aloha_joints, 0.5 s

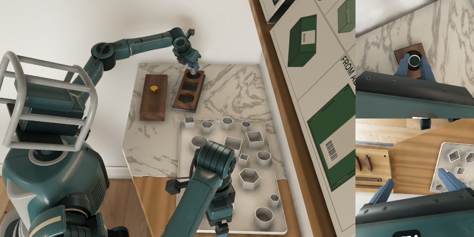R joints 144 57 -108 99 -56 113 -136, 370 -300 247, 0 0 -100, 0 100 0, 110. L joints 115 55 -121 52 93 -64 -150, 614 579 82, 43 26 -86, 54 -84 1, 27. Torso joints 266. Base. Camera 162 -763 986, 21 73 -65, 96 -27 0
[2.005, 0.960, -2.112, 0.915, 1.632, -1.110, -2.624, 0.25, 2.513, 0.993, -1.882, 1.724, -0.985, 1.973, -2.368, 1.00, 0.266, 0.000, 0.000, 0.000]

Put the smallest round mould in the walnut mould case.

[1.956, 0.978, -2.108, 0.944, 1.613, -1.058, -2.595, 0.17, 2.513, 0.993, -1.882, 1.724, -0.985, 1.973, -2.369, 1.00, 0.266, 0.000, 0.000, 0.000]
